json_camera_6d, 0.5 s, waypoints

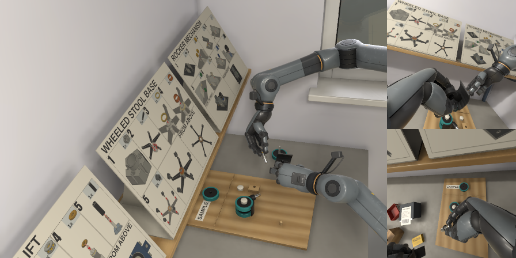R 233 72 1422, 31 90 -32, -57 44 69, 0, tips 17 38 124, 25 59 125, 6 51 121, -13 42 59. L 279 119 1315, -4 -5 100, 99 13 5, 8, tips 17 -34 123, 24 -58 125, 6 -58 125, -13 -42 57. Base. Camera 1956, -10 -80 -59
{"right": {"position": [0.233, 0.072, 1.422], "rotation": [-0.759, 0.028, -0.651, -0.575, 0.442, 0.689], "gripper": 0.000, "thumb": [0.017, 0.038, 0.124], "index": [0.025, 0.059, 0.125], "middle": [0.006, 0.051, 0.121], "ring": [-0.013, 0.042, 0.059]}, "left": {"position": [0.279, 0.119, 1.315], "rotation": [0.134, -0.990, -0.045, 0.990, 0.131, 0.048], "gripper": 0.008, "thumb": [0.017, -0.034, 0.123], "index": [0.024, -0.058, 0.125], "middle": [0.006, -0.058, 0.125], "ring": [-0.013, -0.042, 0.057]}, "base": [0.000, 0.000, 0.000]}

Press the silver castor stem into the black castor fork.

{"right": {"position": [0.235, 0.015, 1.365], "rotation": [-0.873, -0.088, -0.479, -0.407, 0.672, 0.619], "gripper": 0.000, "thumb": [0.020, 0.051, 0.120], "index": [0.024, 0.046, 0.119], "middle": [0.006, 0.051, 0.121], "ring": [-0.013, 0.041, 0.058]}, "left": {"position": [0.267, 0.063, 1.261], "rotation": [0.093, -0.923, -0.372, 0.985, 0.031, 0.169], "gripper": 0.000, "thumb": [0.021, -0.065, 0.109], "index": [0.023, -0.041, 0.118], "middle": [0.006, -0.042, 0.116], "ring": [-0.013, -0.041, 0.057]}, "base": [0.000, 0.000, -0.001]}
